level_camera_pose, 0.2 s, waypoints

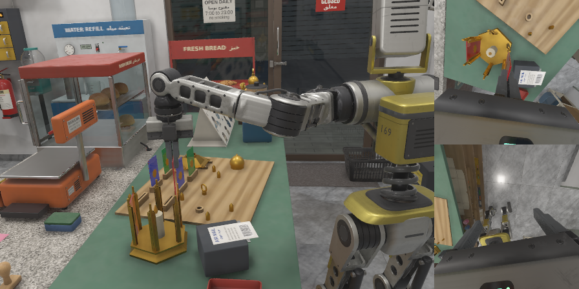R 652 187 1431, 0 100 0, 98 0 18, 110. L -130 360 865, 0 100 0, 100 0 5, 2. Base. Camera 603, -2 34 94, 100 5 0
R663547608500600500598500518110 L468590466500600500600500505002 B500500500

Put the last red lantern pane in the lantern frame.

L468591466499600500600501505000
